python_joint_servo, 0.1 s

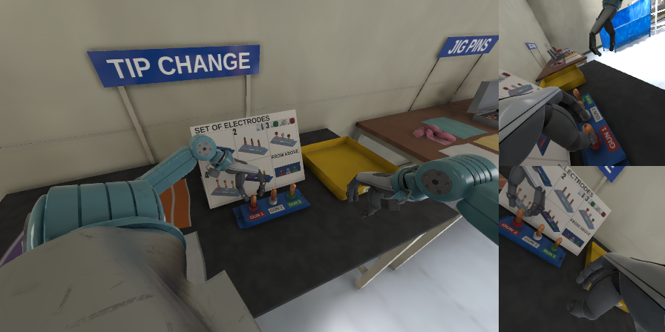R joints 91 -2 -83 65 76 -56 7, 546 137 157, 0 0 -100, 50 87 0, 35, tips 15 22 124, 21 71 125, 4 72 125. L joints -17 46 35 123 79 -72 -2, 373 375 106, 1 -34 -94, -97 21 -9, 32, tips 15 -23 125, 21 -70 125, 4 -70 125. Torso joints 297. Base. Head 53 39. Camera 124 68 544, 47 62 -63, 80 -61 0
right.servo_j([1.581, -0.028, -1.456, 1.134, 1.332, -0.981, 0.122])
right.gripper.move(0.035)
right.move_thumb(0.015, 0.022, 0.124)
right.move_index(0.021, 0.071, 0.125)
right.move_middle(0.004, 0.072, 0.125)
left.servo_j([-0.289, 0.799, 0.612, 2.145, 1.374, -1.260, -0.034])
left.gripper.move(0.032)
left.move_thumb(0.015, -0.023, 0.125)
left.move_index(0.021, -0.070, 0.125)
left.move_middle(0.004, -0.070, 0.125)
torso.move(0.297)
base.move(0.000, 0.000, 0.000)
head.move(0.921, 0.680)

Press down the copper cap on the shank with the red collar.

right.move_index(0.021, 0.072, 0.125)
left.servo_j([-0.283, 0.819, 0.639, 2.168, 1.387, -1.281, -0.003])
left.move_thumb(0.016, -0.023, 0.125)
head.move(0.919, 0.680)
